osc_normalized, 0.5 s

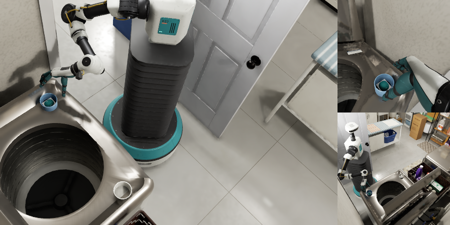R 291 -503 104, 42 -33 -84, -25 -94 24, 93, tips 15 -7 125, 21 101 126, 4 101 125, -13 102 122, -28 100 104. Camera 1256 -222 1641, -50 15 -86, 0 99 17

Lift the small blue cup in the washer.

[0.068, -0.084, -0.201, 0.000, 0.000, 0.000, -0.93, 0.000, 0.000, 0.000, 0.000, 0.000, 0.000, 0.000, 0.000, 0.000, 0.000, 0.000, 0.000, 0.000, 0.000, 0.000]
